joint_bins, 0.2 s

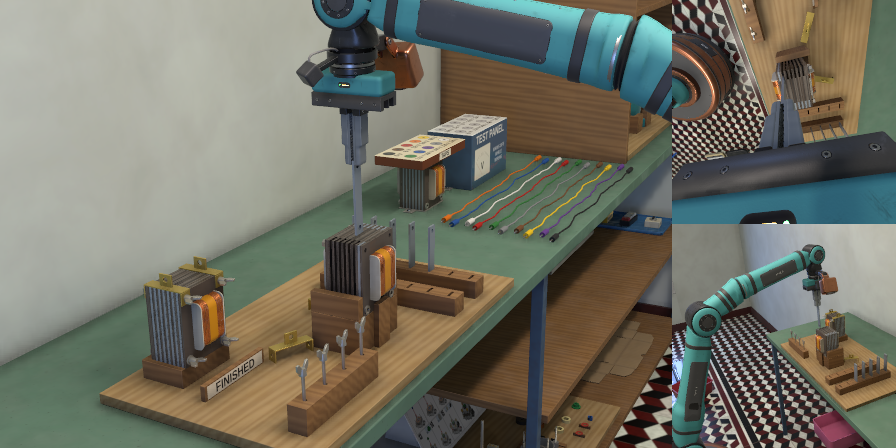R joints -16 14 65 -2 100 97, 761 189 324, 1 -4 -100, 99 15 1, 3. Base. Camera -62 1214 653, 61 -73 -31, -77 -64 -3

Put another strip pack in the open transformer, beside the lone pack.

127 128 129 128 127 129 0 128 128 128
